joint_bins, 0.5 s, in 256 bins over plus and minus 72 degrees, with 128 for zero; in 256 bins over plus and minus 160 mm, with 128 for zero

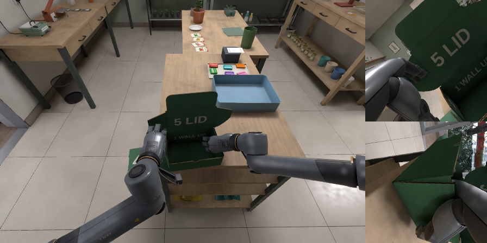R joints 44 66 -87 105 14 -5 -8, 548 -138 806, 65 1 -76, -10 99 -7, 23, tips 17 27 123, 25 66 124, 6 67 125, -14 67 121. L joints -1 34 -53 124 -41 -65 68, 473 83 913, 48 3 -87, -87 5 -48, 96, tips 17 13 122, 29 -105 124, 6 -107 125, -18 -107 121. Torso joints 686. Base. Head 0 49. Camera 125 3 1439, 66 0 -75, 0 -100 0

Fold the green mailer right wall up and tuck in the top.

128 128 128 128 128 128 128 62 128 129 129 128 128 129 128 128 128 128 128 128 131 139 139 114 126 166 145 255 128 128 128 128 128 128 128 128 128 128 128 128 128 128 128 128 128 128
